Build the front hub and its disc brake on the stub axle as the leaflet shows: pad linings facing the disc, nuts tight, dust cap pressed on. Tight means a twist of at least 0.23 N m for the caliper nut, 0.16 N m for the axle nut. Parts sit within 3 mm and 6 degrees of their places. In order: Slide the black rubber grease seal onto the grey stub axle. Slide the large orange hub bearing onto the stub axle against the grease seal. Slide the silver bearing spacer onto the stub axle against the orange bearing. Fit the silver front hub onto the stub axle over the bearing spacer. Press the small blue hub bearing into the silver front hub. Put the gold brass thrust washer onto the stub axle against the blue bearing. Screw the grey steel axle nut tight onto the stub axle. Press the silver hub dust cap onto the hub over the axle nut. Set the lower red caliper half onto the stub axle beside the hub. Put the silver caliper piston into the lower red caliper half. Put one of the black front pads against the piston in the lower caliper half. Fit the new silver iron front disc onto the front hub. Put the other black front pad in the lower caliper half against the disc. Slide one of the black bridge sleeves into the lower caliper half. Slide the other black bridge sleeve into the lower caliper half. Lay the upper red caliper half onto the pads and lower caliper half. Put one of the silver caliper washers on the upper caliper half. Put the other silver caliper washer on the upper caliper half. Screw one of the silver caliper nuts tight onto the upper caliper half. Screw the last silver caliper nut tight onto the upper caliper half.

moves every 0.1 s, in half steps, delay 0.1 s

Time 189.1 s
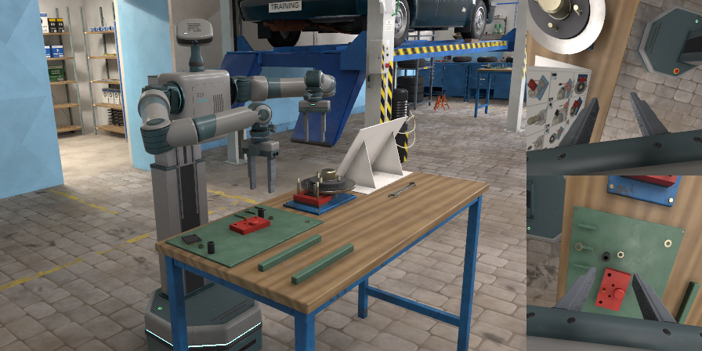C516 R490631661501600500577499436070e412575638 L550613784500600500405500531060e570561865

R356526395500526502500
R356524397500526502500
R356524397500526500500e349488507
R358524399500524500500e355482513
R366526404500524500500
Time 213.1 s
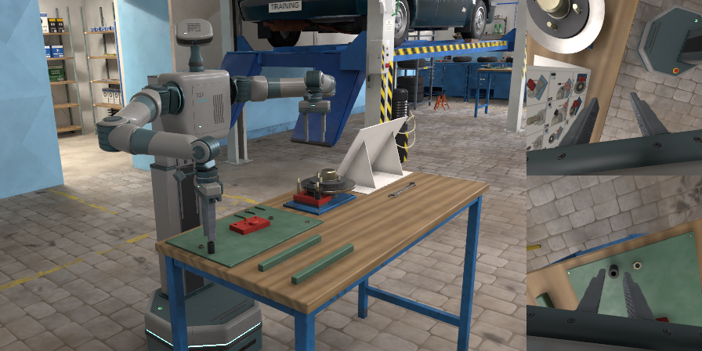C516 R454646596500600500462500592034e378572636 L550614784500600500405500531060e570562865

R502532500
R502540500
R500536502
R500526502
R498518504
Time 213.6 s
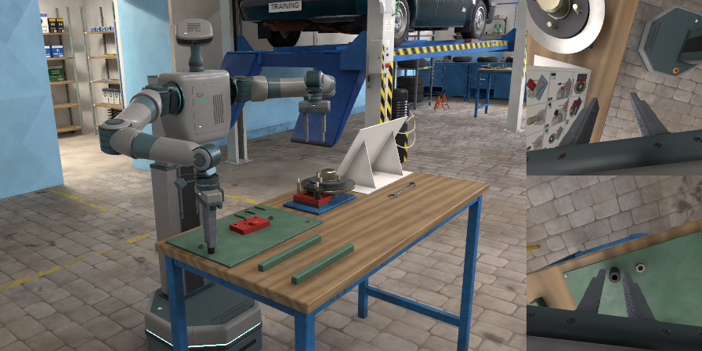C516 R454652596500600500462500592034e379574636 L550614784500600500405500531060e570562865

hold
R500504502
hold
R500500502500500500478
R498498502
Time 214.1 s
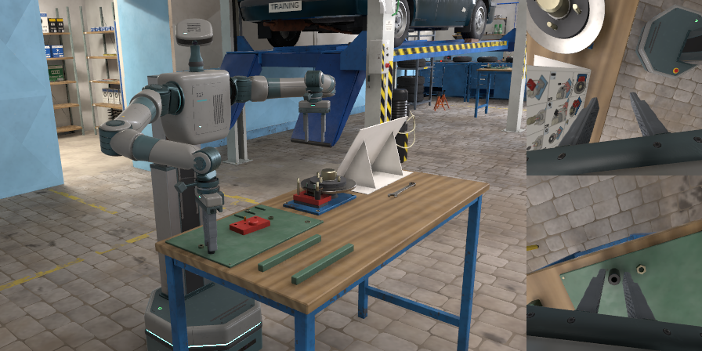C516 R454654596500600500462500592034e379575636 L550614784500600500405500531060e570562865

hold
hold
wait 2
R500476502
R500454504
R505424510
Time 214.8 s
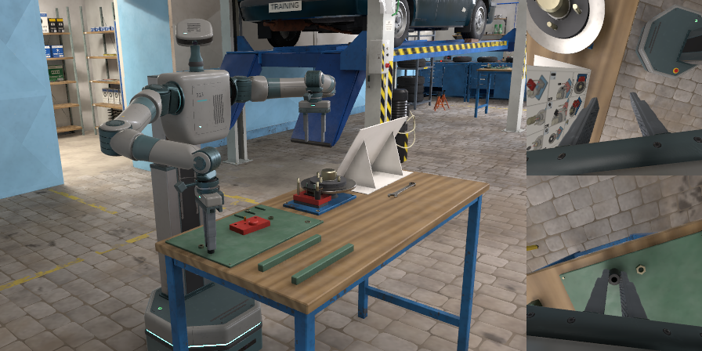C516 R454653596500600500462500592020e379575636 L550614784500600500405500531060e570562865

R515408525
R538410560
R562424596
R581444625502500500500
R590458640
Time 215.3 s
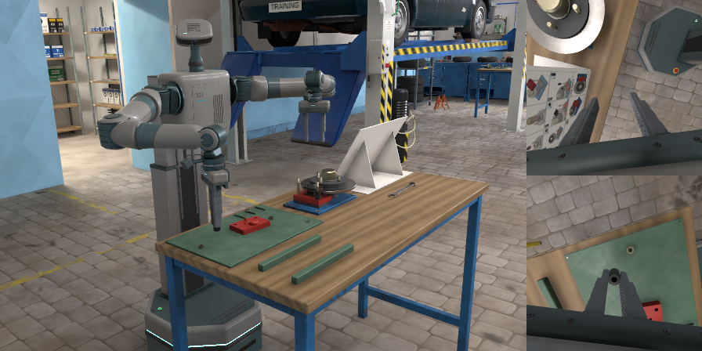C516 R460637606500600499462501592020e379570635 L550614784500600500405500531060e570562865

R593468644e572492496
R595472646
R595472646
R595472648
R593472648
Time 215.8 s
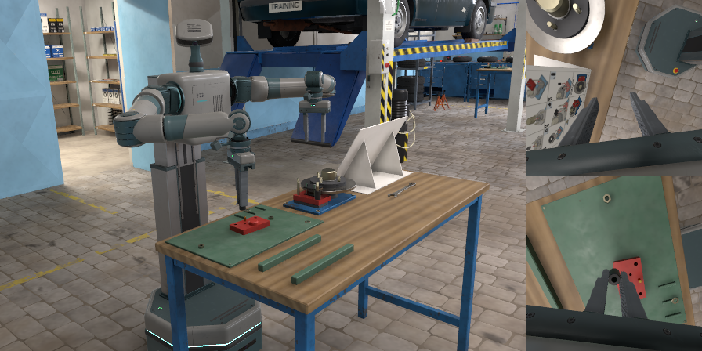C516 R479631633500600500462500593020e392568635 L551614784500600500405500531060e570562865

R593472648
R593472648
R593474648
R595474648
R595474646
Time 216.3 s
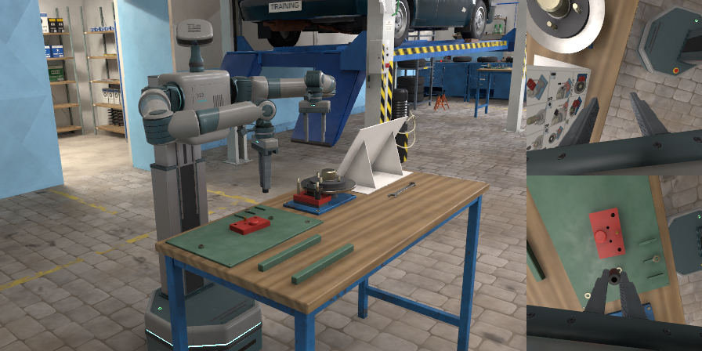C516 R500626665500600500462500593020e419568639 L551614784500600500405500531060e570562865

R593472646
R591472644
R588476638
R580484629
R569496612
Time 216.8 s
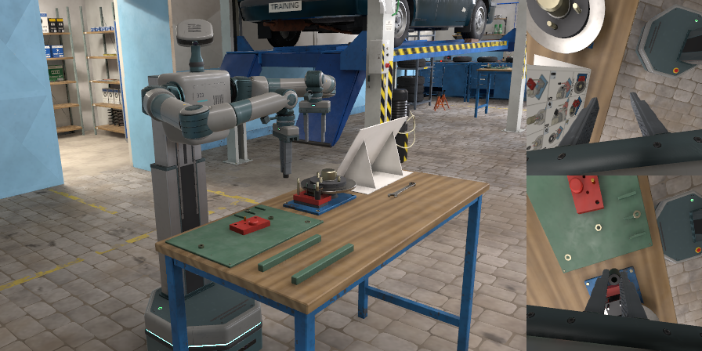C516 R517622690499600500462500593020e441566648 L551614784500600500405500531060e570562865

R558508594
R540520565
R524530542
R511524521
hold
